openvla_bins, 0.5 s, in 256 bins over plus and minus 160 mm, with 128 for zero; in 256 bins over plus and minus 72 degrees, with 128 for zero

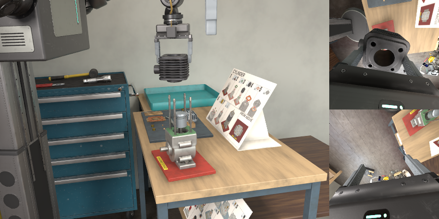R 100 -178 656, 4 96 29, 12 -29 95, 110. L 33 -177 1060, 4 96 29, 98 2 -20, 100. Base. Camera 518, -4 -96 -29

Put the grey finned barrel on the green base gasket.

128 128 128 128 128 128 255 137 153 103 127 94 118 211 128 128 128
